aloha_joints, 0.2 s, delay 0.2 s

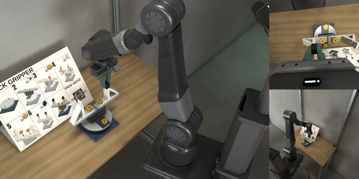R joints 4 22 101 0 57 14, 441 -93 215, -1 0 -100, 31 95 0, 17. Torso joints 498. Base. Camera -84 702 1131, 31 -63 -71, -90 -44 0
[0.075, 0.379, 1.765, 0.004, 1.003, 0.240, 0.16, 0.498, 0.000, 0.000, 0.000]

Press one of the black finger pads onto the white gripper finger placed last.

[0.075, 0.393, 1.774, 0.004, 0.979, 0.240, 0.00, 0.498, 0.000, 0.000, 0.000]
